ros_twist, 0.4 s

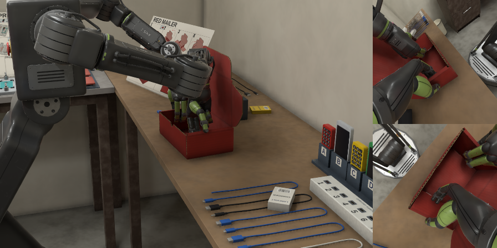R 441 -8 859, 4 -71 -70, -4 70 -71, 47, tips 15 8 124, 23 70 124, 6 69 124, -10 43 57, -22 42 51. L 422 187 843, -1 1 -100, -4 100 1, 3, tips 15 -37 123, 22 -56 123, 5 -55 121, -10 -43 56, -22 -42 51. Base. Camera -49 -1480 1471, 27 90 -35, 96 -29 -1

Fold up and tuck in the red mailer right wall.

right_twist: {linear: {x: 0.000, y: -0.003, z: -0.005}, angular: {x: -0.15, y: 0.00, z: 0.01}}
right_gripper: {position: 0.042}
right_thumb: {thumb_x: -0.003, thumb_y: -0.023, thumb_z: 0.002}
right_index: {index_x: 0.001, index_y: 0.011, index_z: 0.000}
right_middle: {middle_x: 0.000, middle_y: 0.010, middle_z: 0.001}
right_ring: {ring_x: 0.001, ring_y: -0.001, ring_z: 0.007}
right_little: {little_x: 0.002, little_y: -0.001, little_z: 0.003}
left_twist: {linear: {x: 0.001, y: 0.001, z: -0.001}, angular: {x: 0.00, y: 0.00, z: 0.00}}
left_gripper: {position: 0.000}
left_thumb: {thumb_x: 0.000, thumb_y: 0.000, thumb_z: 0.000}
left_index: {index_x: 0.000, index_y: 0.000, index_z: 0.000}
left_middle: {middle_x: 0.000, middle_y: 0.000, middle_z: 0.000}
left_ring: {ring_x: 0.000, ring_y: 0.000, ring_z: 0.000}
left_little: {little_x: 0.000, little_y: 0.000, little_z: 0.000}
cmd_vel: {linear: {x: 0.000, y: 0.000}, angular: {z: 0.000}}
